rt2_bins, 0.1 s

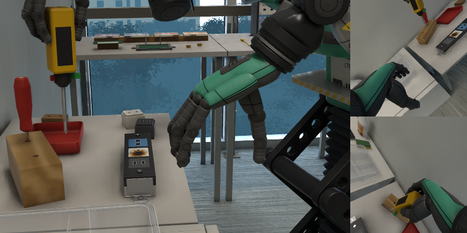R 603 -4 285, 1 0 -100, 97 23 1, 36, tips 16 21 124, 21 71 126, 4 71 125, -12 70 122, -28 67 109. L 443 291 161, 0 0 -100, -91 41 0, 80, tips 15 1 125, 21 -94 126, 4 -94 126, -12 -95 122, -28 -96 107. Base. Camera 690 822 394, -31 -90 -30, -94 33 -1

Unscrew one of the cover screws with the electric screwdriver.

0 113 133 125 129 129 137 200 128 128 128 128 128 128 128 128 128 128 128 128 128 128 128 128 128 128 128 128 128 41 128 128 128 128 128 128 128 128 128 128 128 128 128 128 128 128 128 128
